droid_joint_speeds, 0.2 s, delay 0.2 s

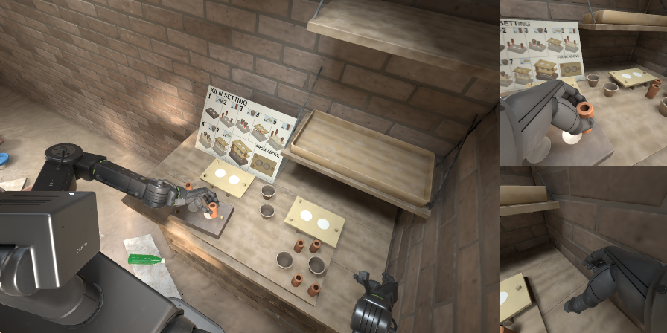R joints -19 56 36 117 44 -66 79, 469 -499 166, 56 32 -76, 50 -86 0, 70, tips 13 -2 104, 18 81 106, 3 81 105, -10 81 102, -23 79 90. L joints 76 52 -95 133 27 -48 117, 442 24 129, 1 -67 -74, -100 0 -2, 20, tips 12 -25 104, 18 -57 105, 3 -59 105, -11 -53 103, -23 -54 92. Torso joints 659. Base. Camera 98 -270 897, 58 28 -77, 49 -87 5

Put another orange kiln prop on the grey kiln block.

[0.00, 0.00, -0.01, 0.00, 0.00, 0.00, 0.00, 0.13, 0.000, 0.000, 0.000, 0.000, 0.000, 0.000, 0.000, 0.000, 0.000, 0.000, 0.000, 0.000, 0.000, 0.000, 0.000, 0.31, 0.83, -0.40, 0.02, 1.14, 0.66, -1.52, 0.93, 0.006, -0.001, 0.001, 0.000, 0.000, 0.000, 0.000, 0.006, -0.003, 0.000, 0.000, 0.000, 0.000, 0.000, 0.000, 0.000, 0.000, 0.000, 0.00]
